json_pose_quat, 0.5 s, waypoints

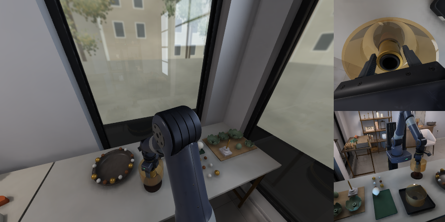R 437 78 126, 1 -1 -100, 73 -68 1, 65. Base. Camera 27 124 775, 82 -28 -50, -33 -95 0
{"arm": {"position": [0.437, 0.078, 0.126], "rotation": [0.007, 0.916, 0.400, 0.002], "gripper": 0.065}, "base": [0.000, 0.000, 0.000]}

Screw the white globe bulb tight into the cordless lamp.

{"arm": {"position": [0.437, 0.078, 0.162], "rotation": [0.008, 0.915, 0.403, 0.002]}}
